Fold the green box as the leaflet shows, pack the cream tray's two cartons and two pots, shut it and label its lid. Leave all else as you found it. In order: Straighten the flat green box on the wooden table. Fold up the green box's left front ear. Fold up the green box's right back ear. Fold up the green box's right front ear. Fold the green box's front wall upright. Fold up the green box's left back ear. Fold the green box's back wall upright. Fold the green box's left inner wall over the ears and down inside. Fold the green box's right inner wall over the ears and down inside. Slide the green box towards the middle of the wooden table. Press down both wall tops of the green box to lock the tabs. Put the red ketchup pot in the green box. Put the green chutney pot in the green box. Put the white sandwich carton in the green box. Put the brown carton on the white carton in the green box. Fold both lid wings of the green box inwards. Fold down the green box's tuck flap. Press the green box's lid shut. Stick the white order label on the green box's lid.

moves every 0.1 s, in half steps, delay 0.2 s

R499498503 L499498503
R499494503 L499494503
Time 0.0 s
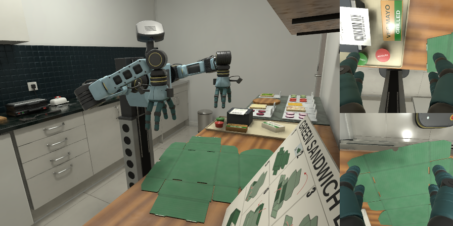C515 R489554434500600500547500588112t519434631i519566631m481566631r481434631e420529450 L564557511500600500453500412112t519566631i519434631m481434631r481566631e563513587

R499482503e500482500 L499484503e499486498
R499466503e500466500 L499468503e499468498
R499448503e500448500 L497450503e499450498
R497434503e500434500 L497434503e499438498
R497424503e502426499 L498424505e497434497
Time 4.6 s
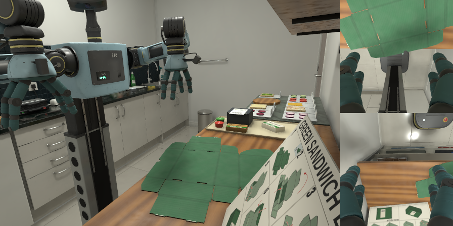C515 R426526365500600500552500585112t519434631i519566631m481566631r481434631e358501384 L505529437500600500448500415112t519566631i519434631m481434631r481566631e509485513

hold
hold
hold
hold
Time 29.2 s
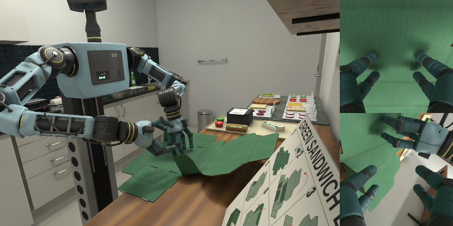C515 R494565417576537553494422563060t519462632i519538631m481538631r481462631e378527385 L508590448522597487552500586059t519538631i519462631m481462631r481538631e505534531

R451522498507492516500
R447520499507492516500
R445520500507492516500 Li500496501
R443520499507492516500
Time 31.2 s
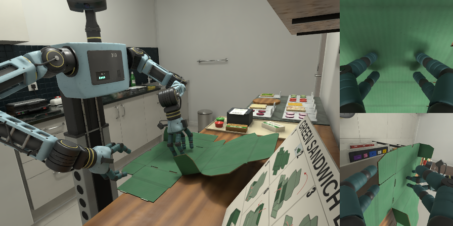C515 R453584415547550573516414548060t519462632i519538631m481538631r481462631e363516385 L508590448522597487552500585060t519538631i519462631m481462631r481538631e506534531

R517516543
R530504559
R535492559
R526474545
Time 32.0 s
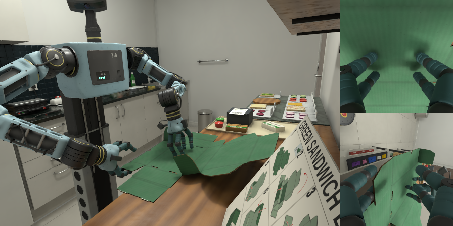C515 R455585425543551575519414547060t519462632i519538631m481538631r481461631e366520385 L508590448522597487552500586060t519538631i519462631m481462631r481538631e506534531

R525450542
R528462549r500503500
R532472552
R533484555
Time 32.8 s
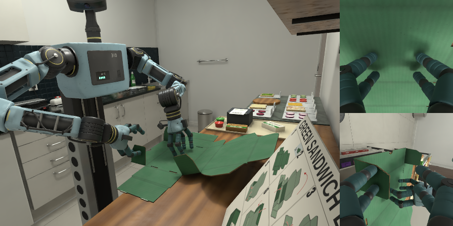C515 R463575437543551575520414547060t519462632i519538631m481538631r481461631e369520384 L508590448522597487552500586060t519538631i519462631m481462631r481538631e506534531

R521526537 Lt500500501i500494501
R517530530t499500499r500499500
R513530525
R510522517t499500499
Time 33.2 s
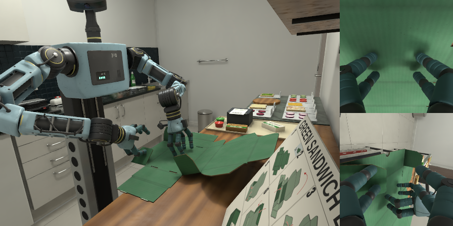C515 R467578444543551575519414547060t519462632i519538631m481538631r481464631e373525385 L508590448522597487552500586060t518538631i519462631m481462631r481538631e506534531

Lt501501500
Rr500499500
R501496502
R500472500t501500501
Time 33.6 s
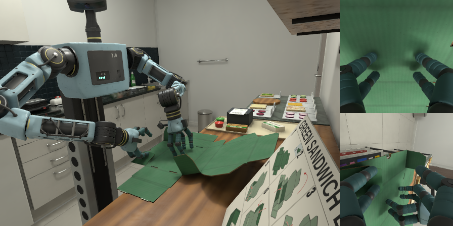C515 R469581447543551575519414547060t518462630i519538631m481538631r481463631e376528386 L508590448522597487552500586059t519538631i519462631m481462631r481538631e506534531

R499440498 Li500495500
R493408490
R488392479496500502500t500499500 Lt500501500
R490414472480502509500
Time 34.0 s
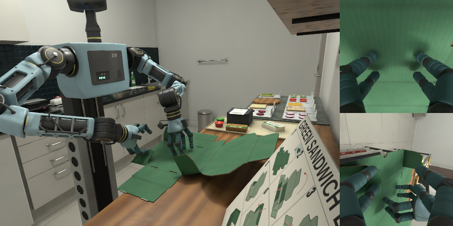C515 R469576446543551575520414547060t519462631i519538631m481538631r481462631e375527385 L508590448521597487552500585060t519538631i519462631m481462631r481538631e506534531

R496448467460506518500
R505478467442510523500
R511492465433514527500
R513500464429514527500t500501500
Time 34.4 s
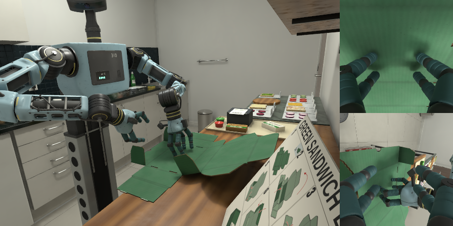C515 R467564442541562567525422557061t519461631i519538631m481538631r481462631e373518382 L508590448521597487552500585060t519538631i519462631m481462631r481538631e506534531

R514506461427516528500 Lt500501501
R513512459427516528500 Li500495501
R513516459427516528500
R508518464425516529500
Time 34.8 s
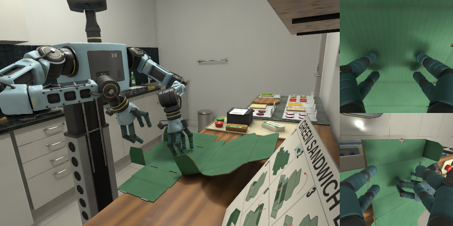C515 R468565435533587536539452579060t519462631i519538631m481538631r481462631e381517381 L508590448521597487552500586060t518538631i519462631m481462631r481538631e506534531

R504518470429514527500e612516516
R500514480448510521500
R498508490468506512500
hold
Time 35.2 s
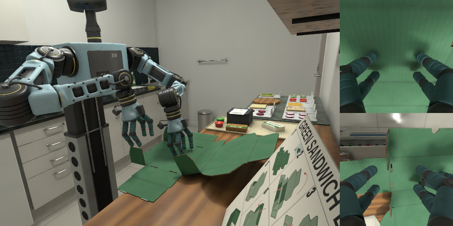C515 R469568429523597503549486586060t519462631i519538631m481538631r481462631e396521382 L508590448521597487552500586060t518538631i519462631m481462631r481538631e506534531

R498502501
hold
Lt501501500
R500502500
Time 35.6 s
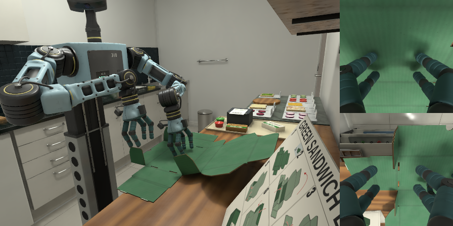C515 R469569428518598489551500586060t519462631i519538631m481538631r481462631e403521383 L508590448521597487552500586060t518538631i519462631m481462631r481538631e505534531

R498512496503500501500 L499516503i500495500
R498524495 L497520503499498498500
R496540495
R497548499
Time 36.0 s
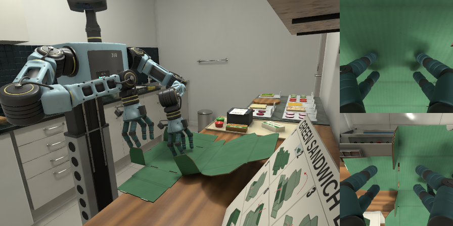C515 R469570427518598489551500586060t519462631i519538631m481538631r481462631e403521383 L508590448521597487552500585060t519538631i519462631m481462631r481538631e506534531

R500544500 Lt501501501
R500534500
hold
hold
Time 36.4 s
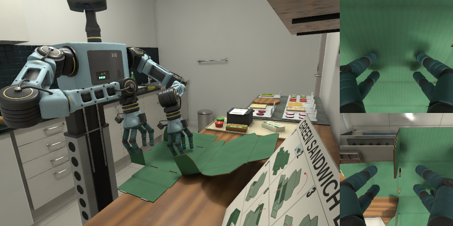C515 R469576427517598490551500586060t519462631i519538631m481538631r481462631e401523384 L508590448522597487552500586060t518538631i519462631m481462631r481538631e505534531

hold
R501502502
Li500495501
hold
Rt500508500i500492500
Rt500519501i500489501
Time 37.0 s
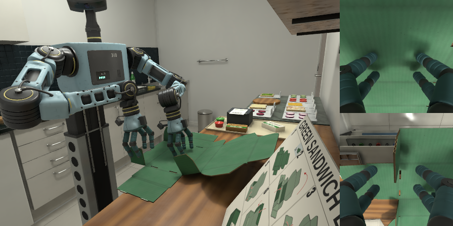C515 R469578427518598490551500586060t519462631i519538631m481538631r481462631e400524384 L508590448522597487552500586060t519538631i519462631m481462631r481538631e505534531

Rt500518501i500489501
Rt500518500i500489501
Rt500518498i500489500
Rt500513498i500488499
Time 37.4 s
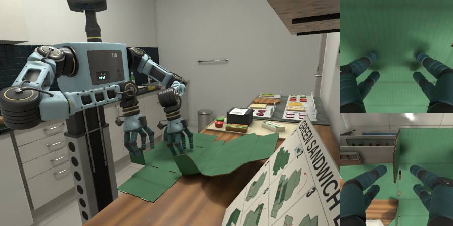C515 R469578427518598490551500586033t519479632i519528632m481538631r481462631e400524384 L508590448522597487552500586060t519538631i519462631m481462631r481538631e505534531

Ri500488498
Ri500488498
Ri500488498
Li500494501
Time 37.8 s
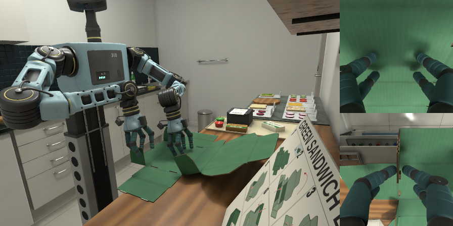C515 R469578427518598490551500586005t519494630i519515631m481538631r481462631e400524384 L508590448522597487552500586060t519538631i519462631m481462631r481538631e505534531

Rt500501499i500490498 Lt501500501
Rt500503499i500487496
Rt500505498i500486495
Rt500507497i500484492
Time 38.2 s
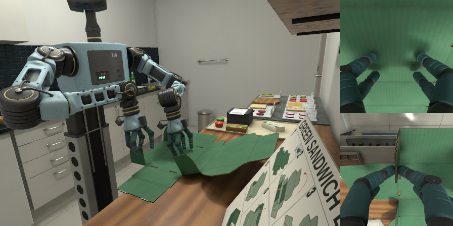C515 R469578427518598490551500586000t519492631i519508631m481538631r481462631e400524384 L508590448522597487552500586060t518538631i519462631m481462631r481538631e505534531

Rt499510495i500486492
R502498499501500502500t499512494i500487493
R514496492503500507500
R530494484508500514500
R542496477511500519500
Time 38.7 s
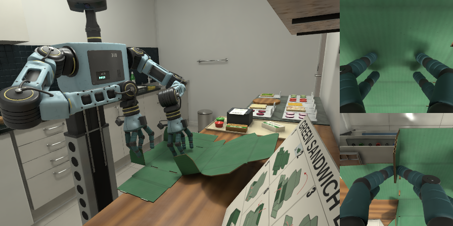C515 R469578427517598490551500586000t518493631i519507631m481538631r481462631e401524384 L508590448522597487552500586060t518538631i519462631m481462631r481538631e505534531

R548500475513500520500 Lt501501500
R551506473513500520500
R551514473513500520500
R551522473512500521500
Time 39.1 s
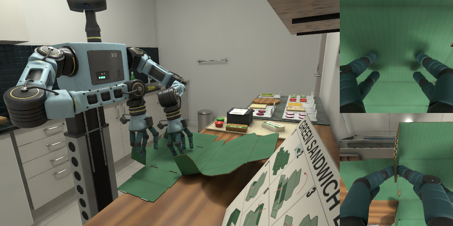C515 R473578425510599494551500586000t518493630i519507631m481538631r481462631e405524385 L508590448522597487552500586060t518538631i519462631m481462631r481538631e505534531

R548530475512500521500
R546538475512500521500
R540546478513500520500
R535552480513500519500
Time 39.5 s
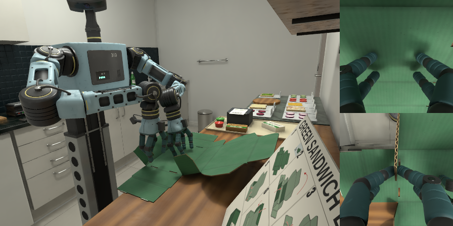C515 R480580421498600501551500586000t518493630i519507630m481538631r481462631e413524388 L508590448522597487552500586060t518538631i519462631m481462631r481538631e505534531

R530554483513500519500 Li500495501
R521548488
R511536495503500507500 L499516503
R504522498 L500488504
